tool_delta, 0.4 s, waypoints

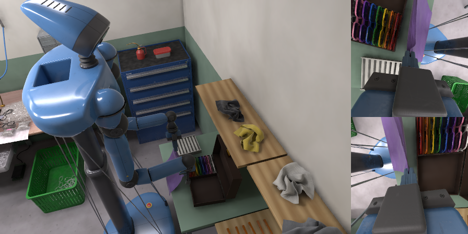R -64 1301 973, -13 92 36, 97 5 24, 2. L -122 1303 1171, 6 90 -44, -97 -5 -23, 2. Base. Camera 1463, -6 66 75, 100 9 0

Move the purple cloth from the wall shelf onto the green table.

R492542519504499502498 L491461518496498498499 B500500500
